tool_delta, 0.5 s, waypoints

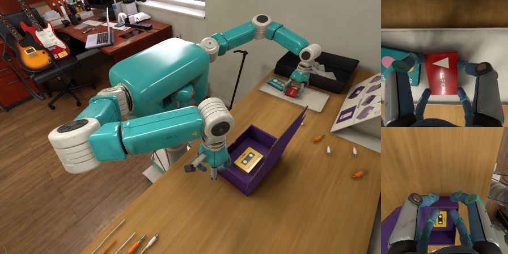R 37 501 290, 0 100 0, 1 0 100, 32, tips 0 -23 123, 23 0 123, 0 23 123, -22 0 123. L 538 646 848, 1 100 3, 100 -1 7, 73, tips 0 38 122, 53 0 121, 0 -48 123, -44 0 123. Base. Camera 672, -4 73 68, 100 6 0

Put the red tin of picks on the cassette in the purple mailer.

R499500500500500500501t500500500i500500500m500500500r500500500 L496498474501496500478t500493499i476500500m500524496r521500496
